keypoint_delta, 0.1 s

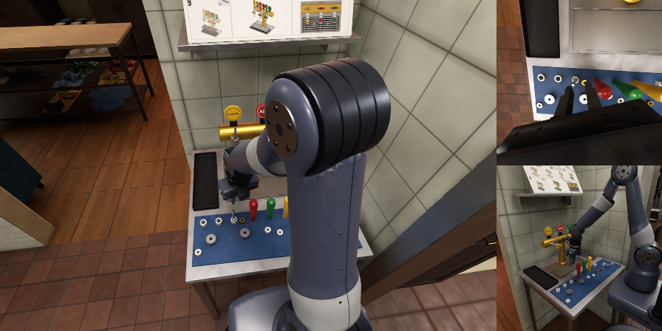R -34 615 421, -7 98 16, 90 -1 44, 24. Base. Head -8 47. Camera 756, 0 74 68, 100 0 0

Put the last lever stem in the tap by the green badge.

R489525486498500497497501500 B500500500
